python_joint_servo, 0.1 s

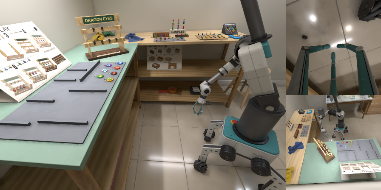R joints 28 61 -52 89 -127 37 140, 372 -329 132, 5 13 -99, 38 92 14, 28, tips 0 -20 199, 18 10 199, -18 10 200. Torso joints 25. Base. Camera 263 849 1143, 46 -67 -58, -84 -54 -5
arm.servo_j([0.496, 1.059, -0.912, 1.548, -2.214, 0.644, 2.436])
arm.gripper.move(0.028)
arm.move_thumb(0.000, -0.020, 0.199)
arm.move_index(0.018, 0.010, 0.199)
arm.move_middle(-0.018, 0.010, 0.200)
torso.move(0.025)
base.move(0.000, 0.000, 0.000)

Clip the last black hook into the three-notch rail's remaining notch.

arm.servo_j([0.494, 1.063, -0.924, 1.439, -2.118, 0.577, 2.310])
arm.move_middle(-0.017, 0.010, 0.200)
